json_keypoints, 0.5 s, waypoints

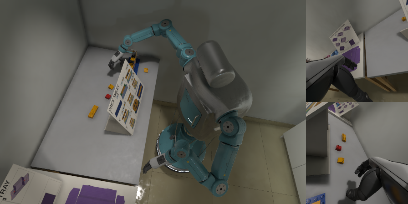R 435 -573 102, 1 1 -100, 98 22 1, 51, tips 15 14 124, 21 80 125, 4 80 125. L 463 233 184, 0 0 -100, -100 0 0, 96, tips 15 12 123, 21 -106 124, 4 -106 125. Base. Camera 690 454 1232, -29 -47 -83, -92 38 11
{"right": {"points": [433.7, -574.1, 222.2, 399.9, -581.0, 101.9, 469.3, -565.5, 102.5], "thumb": [15.2, 13.8, 124.1], "index": [20.6, 79.9, 125.0], "middle": [4.1, 80.0, 125.3]}, "left": {"points": [463.8, 233.3, 304.1, 405.2, 233.2, 184.4, 521.2, 233.2, 183.9], "thumb": [15.2, 12.0, 123.1], "index": [21.2, -105.7, 124.2], "middle": [4.1, -106.2, 125.3]}, "base": [0.0, 0.0, 0.000]}

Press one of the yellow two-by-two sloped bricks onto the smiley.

{"right": {"points": [515.3, -470.9, 178.9, 489.0, -495.6, 59.0, 540.7, -446.3, 58.8], "thumb": [14.5, 13.8, 123.8], "index": [20.6, 79.8, 125.5], "middle": [4.1, 79.4, 124.9]}, "left": {"points": [463.9, 233.5, 303.9, 405.3, 233.3, 184.2, 521.3, 233.2, 183.6]}}
